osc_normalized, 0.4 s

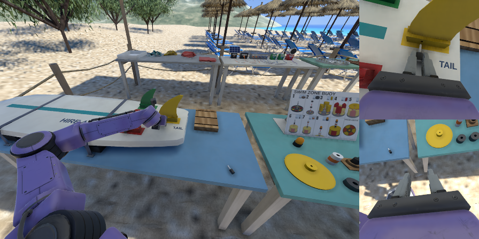R 402 -324 295, 58 27 -77, 42 -91 0, 45. L 573 425 140, 66 27 -70, 37 -93 0, 18. Base. Head 30 36. Camera 125 44 588, 69 41 -59, 51 -86 0

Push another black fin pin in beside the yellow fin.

[0.000, 0.000, 0.000, 0.000, 0.000, 0.000, 0.03, 0.049, 0.008, 0.008, 0.000, 0.000, 0.000, 1.00, 0.000, 0.000, 0.000, 0.000, 0.000]
